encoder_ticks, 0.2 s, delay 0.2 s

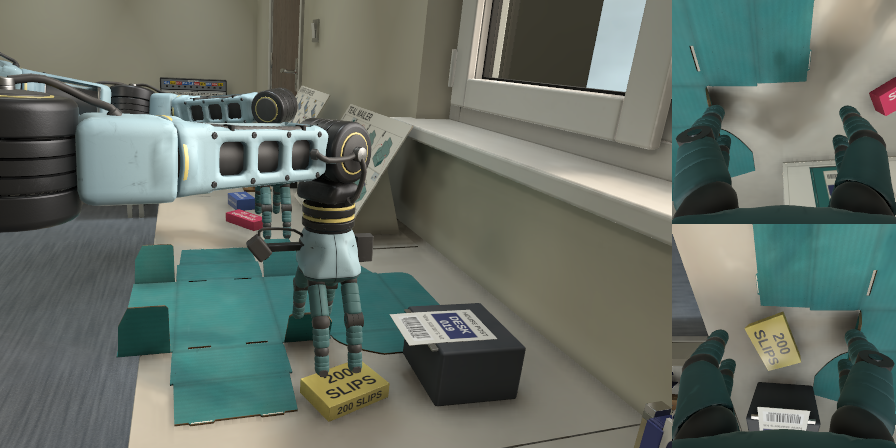R joints 90 33 -94 67 88 -88 -57, 584 -229 76, 1 -6 -100, -1 100 -6, 112, tips 19 -66 131, 19 71 129, -19 71 129, -19 -66 131. L joints 75 31 -68 69 70 -100 -55, 578 219 75, 0 6 -100, -2 100 6, 112, tips 19 66 131, 19 -70 129, -19 -70 129, -19 66 131. Torso joints 550. Base. Camera 447 -765 397, 25 92 -31, 97 -24 6
3068,2426,983,2813,3053,1049,1403,112,19,-66,131,19,71,129,-19,71,129,-19,-66,131,2897,2400,1274,2834,2840,912,1422,112,19,66,131,19,-70,129,-19,-70,129,-19,66,131,550,0,0,2048

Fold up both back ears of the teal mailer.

3015,2456,971,2793,3024,1103,1359,112,19,-66,131,19,72,129,-19,71,129,-19,-66,131,2844,2439,1264,2823,2816,973,1376,112,19,66,131,19,-74,128,-19,-72,128,-19,66,131,549,0,0,2048
